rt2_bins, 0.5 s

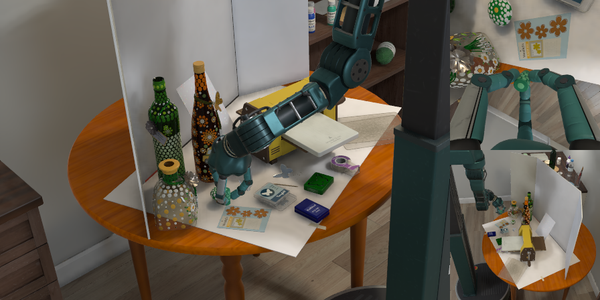R 225 348 107, 20 1 -98, -98 2 -20, 17, tips 0 -19 153, 13 7 151, -14 8 151. Camera -858 1169 1074, 68 -52 -53, -64 -76 -8

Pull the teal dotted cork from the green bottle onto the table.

0 115 125 72 130 121 135 252 128 131 126 124 126 125 132 126 125
